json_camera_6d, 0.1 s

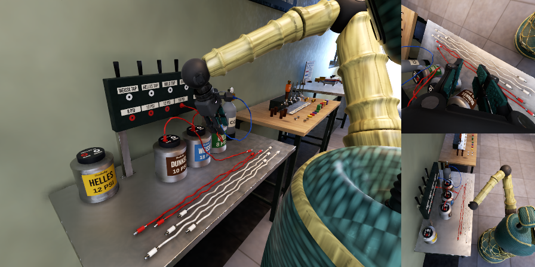R 70 -30 734, 36 64 67, -44 76 -49, 32. Base. Camera 638, 0 -92 -39
{"arm": {"position": [0.070, -0.030, 0.734], "rotation": [0.821, 0.119, -0.559, -0.440, 0.755, -0.486], "gripper": 0.032}, "base": [0.000, 0.000, 0.000]}

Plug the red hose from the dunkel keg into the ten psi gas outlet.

{"arm": {"position": [0.112, -0.016, 0.773], "rotation": [0.826, 0.000, -0.564, -0.328, 0.813, -0.481], "gripper": 0.032}, "base": [0.000, 0.000, 0.000]}
